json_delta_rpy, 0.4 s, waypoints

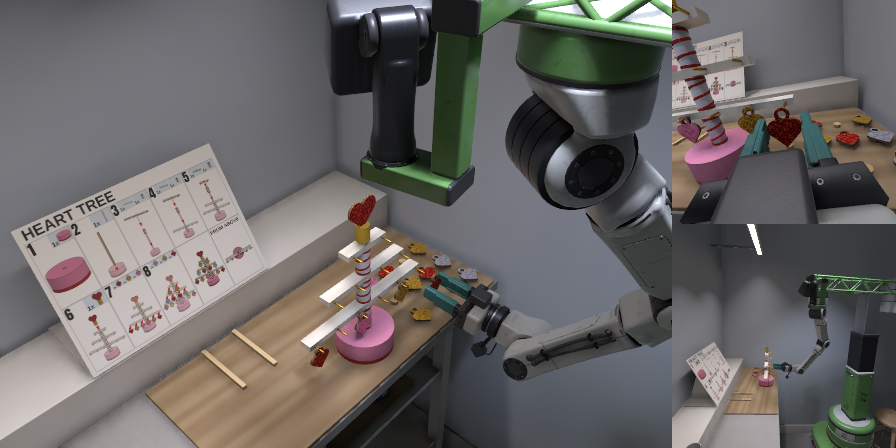R 600 -243 106, 99 -4 15, -4 -100 0, 43. Base. Camera 169 640 962, 50 -64 -58, -81 -59 -4

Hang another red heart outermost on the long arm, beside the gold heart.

{"arm": {"position": {"x": 13.4, "y": -1.0, "z": 1.1}, "rotation": {"roll": 0.0, "pitch": -1.4, "yaw": -0.2}, "grip": 0.39}}
